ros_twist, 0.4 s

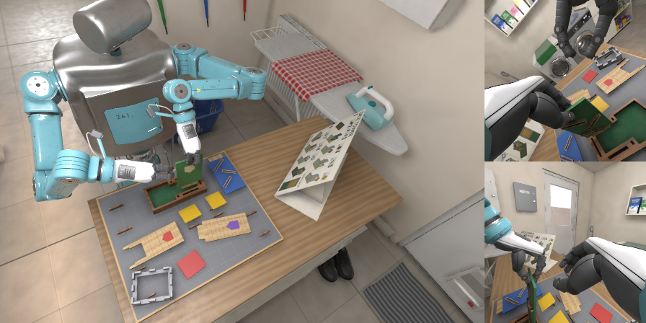R 493 -12 1159, -23 69 -69, 78 55 29, 24, tips 15 27 124, 21 67 125, 5 66 125. L 452 83 1098, -2 -1 -100, -100 -2 2, 0, tips 15 -38 124, 21 -52 126, 5 -54 125. Base. Camera 954 -114 1814, -47 39 -79, 51 85 12

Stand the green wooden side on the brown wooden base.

right_twist: {linear: {x: -0.029, y: -0.002, z: -0.053}, angular: {x: 0.20, y: -0.04, z: 0.14}}
right_gripper: {position: 0.024}
right_thumb: {thumb_x: 0.000, thumb_y: 0.000, thumb_z: 0.000}
right_index: {index_x: 0.000, index_y: 0.000, index_z: 0.000}
right_middle: {middle_x: 0.000, middle_y: 0.000, middle_z: 0.000}
left_twist: {linear: {x: 0.000, y: -0.003, z: -0.022}, angular: {x: 0.03, y: -0.02, z: -0.05}}
left_gripper: {position: 0.000}
left_thumb: {thumb_x: 0.004, thumb_y: 0.001, thumb_z: 0.000}
left_index: {index_x: 0.000, index_y: 0.000, index_z: 0.000}
left_middle: {middle_x: 0.000, middle_y: 0.000, middle_z: 0.000}
cmd_vel: {linear: {x: 0.000, y: 0.000}, angular: {z: 0.000}}
